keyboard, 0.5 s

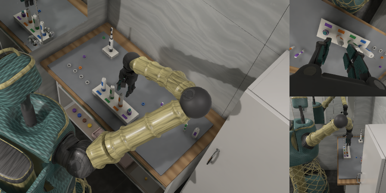R 85 1487 1045, -6 100 -1, -79 -4 61, 46. Base. Camera 1688, 10 82 56, 99 -13 0

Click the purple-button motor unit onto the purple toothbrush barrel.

> d106 r7 s38 i1 l3
